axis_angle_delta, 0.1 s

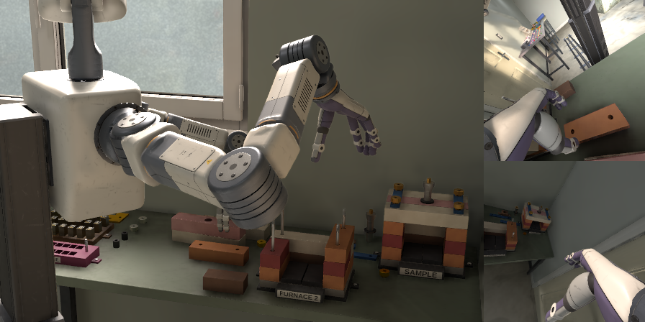R 420 -381 491, 0 0 -100, 100 0 0, 96, tips 15 -12 123, 21 106 124, 4 106 125, -13 107 122, -28 104 102. L 507 205 120, 0 0 -100, 65 76 0, 67, tips 15 -6 124, 23 -87 125, 6 -88 125, -10 -41 66, -22 -39 60. Base. Camera -459 -1431 896, 50 81 -30, 85 -53 0

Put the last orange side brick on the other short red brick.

right position: 0.0 0.0 0.0; thumb: 0.0 0.0 0.0
left position: -1.4 2.3 -3.7; rotation: 0.00 0.00 -1.00 7.0; gripper: 6.7; thumb: 0.0 0.0 0.0; index: 0.0 -0.1 0.0; middle: 0.0 0.0 0.0; ring: 0.0 0.0 0.0; little: 0.0 0.0 0.0
base: 0.0 0.0 0.0
